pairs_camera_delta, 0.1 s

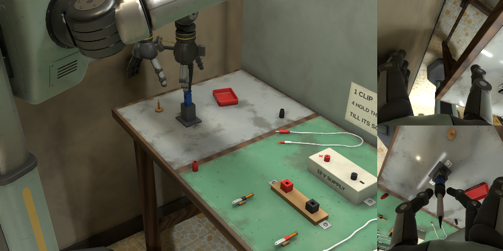R -3 -129 1409, 3 84 55, 23 -54 81, 27, tips 0 -23 145, 23 102 130, 0 21 147, -23 103 129. L -150 -177 1660, 3 84 54, 80 31 -52, 126, tips 0 76 145, 23 -74 147, 0 -74 147, -23 -74 147. Camera 1571, -3 -84 -54

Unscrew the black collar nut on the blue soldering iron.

R: position x=+0 y=+1 z=+0 rotation rx=-0.1 ry=-1.3 rz=-0.8 grip=-2 thumb thumb_x=+0 thumb_y=+2 thumb_z=+0 index index_x=+0 index_y=+1 index_z=-1 middle middle_x=+0 middle_y=-2 middle_z=+0 ring ring_x=+0 ring_y=-1 ring_z=+0 | L: position x=+0 y=+0 z=+0
